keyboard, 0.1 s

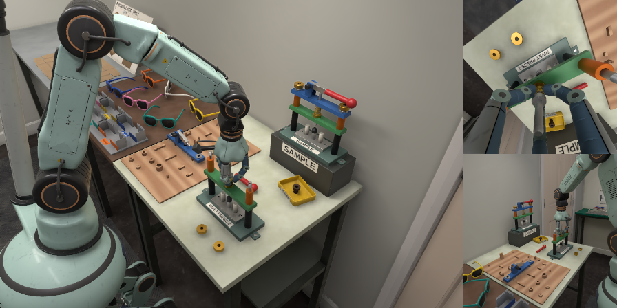R -4 680 759, -3 100 0, 35 1 94, 12, tips 0 -14 146, 12 7 146, -11 7 146. Base. Camera 813, 0 61 79, 100 0 0

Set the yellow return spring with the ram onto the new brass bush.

> thumb 0 -4 2 index 5 3 2 middle -4 2 2
